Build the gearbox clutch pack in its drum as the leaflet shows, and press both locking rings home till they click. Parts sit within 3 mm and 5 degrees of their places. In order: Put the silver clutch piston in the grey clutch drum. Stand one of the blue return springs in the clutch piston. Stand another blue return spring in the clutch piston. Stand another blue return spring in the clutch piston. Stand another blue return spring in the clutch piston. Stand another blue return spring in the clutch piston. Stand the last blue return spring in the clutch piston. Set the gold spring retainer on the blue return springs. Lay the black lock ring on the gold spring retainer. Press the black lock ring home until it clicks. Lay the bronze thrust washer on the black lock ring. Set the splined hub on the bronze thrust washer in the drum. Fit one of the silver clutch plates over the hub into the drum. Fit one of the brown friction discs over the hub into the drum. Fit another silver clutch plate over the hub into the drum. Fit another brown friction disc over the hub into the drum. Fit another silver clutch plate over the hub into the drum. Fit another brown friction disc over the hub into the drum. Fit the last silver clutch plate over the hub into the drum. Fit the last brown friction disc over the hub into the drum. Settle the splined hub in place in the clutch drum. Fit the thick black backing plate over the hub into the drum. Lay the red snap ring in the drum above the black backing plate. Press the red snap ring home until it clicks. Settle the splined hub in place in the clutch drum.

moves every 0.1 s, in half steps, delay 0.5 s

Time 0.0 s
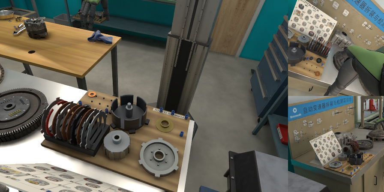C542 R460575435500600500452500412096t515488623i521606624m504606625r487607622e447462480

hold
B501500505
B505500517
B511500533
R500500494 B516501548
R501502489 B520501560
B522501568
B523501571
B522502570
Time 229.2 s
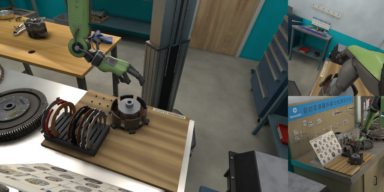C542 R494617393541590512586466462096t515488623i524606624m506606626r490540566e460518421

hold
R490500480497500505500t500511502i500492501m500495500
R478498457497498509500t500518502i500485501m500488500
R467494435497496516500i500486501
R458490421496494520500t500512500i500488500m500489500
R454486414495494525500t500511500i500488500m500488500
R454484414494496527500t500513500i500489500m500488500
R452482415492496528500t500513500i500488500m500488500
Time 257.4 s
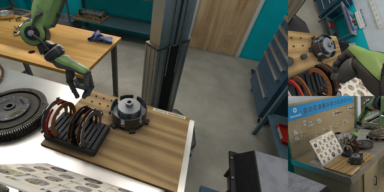C542 R454610362504593464599501514007t515536625i524558626m507558625r490540566e463512407

R497488490514520498500
hold
hold
hold
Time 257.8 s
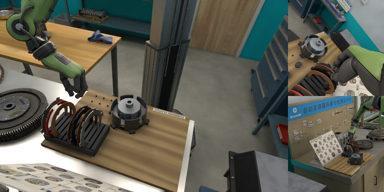C542 R452605358500599486599498485007t515536625i524558626m507558625r490540566e464510403

R500510500e499510498
R500524500e499524498
R499534498e499534498
R499530498e499532498
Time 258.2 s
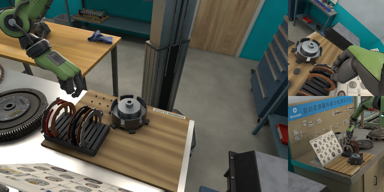C542 R451602356500600498595500469007t515536625i524558626m507558625r490540566e465509401

R500518500e499518498
hold
hold
R501510502489500499500
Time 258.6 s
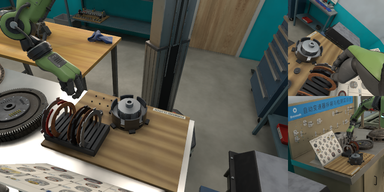C542 R451605356500600498595499470007t515536625i524558626m507558625r490540566e465512401

R501524502478500497500
R501532502470500493500
R501532502466500492500
R501530502466500492500
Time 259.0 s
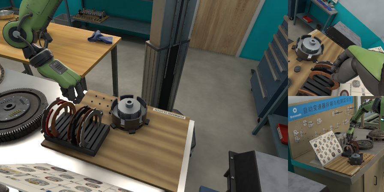C542 R451609356500600498595499470007t515536625i524558626m507558625r490540566e465516401

R498528501469502495500
R496522501476502497500
R494518502484502501500
R494518500486504502500
